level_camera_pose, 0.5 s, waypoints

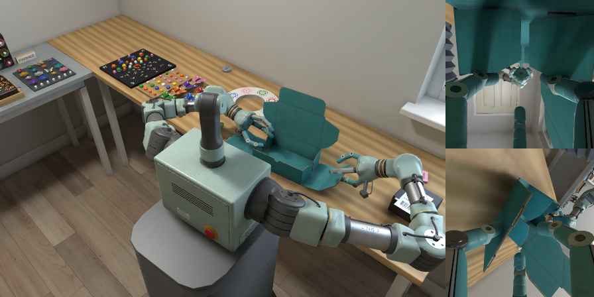R 385 940 937, -66 54 52, -42 -84 34, 54, tips 0 -36 146, 30 18 146, -30 17 147. L 149 934 1125, 74 25 -63, 45 52 73, 64, tips 0 40 147, 35 -20 147, -35 -20 147. Base. Camera 1032, -2 66 75, 100 3 0
R596735484434554552458416534054t500500500i500500500m500500500 L537733531574525437545552573064t500500500i500500500m500500500 B500500500

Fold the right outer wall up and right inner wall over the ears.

R585721493430544556466410528053t500502500 L537735531574524438545551573069t500501500i510505500
